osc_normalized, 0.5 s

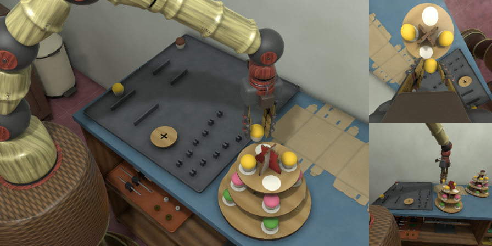R 499 -431 1030, 0 0 -100, -84 55 0, 40. Base. Camera -144 -846 1899, 45 50 -74, 68 -73 -7

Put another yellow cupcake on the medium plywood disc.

[-0.011, -0.158, -0.106, 0.000, 0.001, 0.011, 0.40, 0.000, 0.000, 0.000]
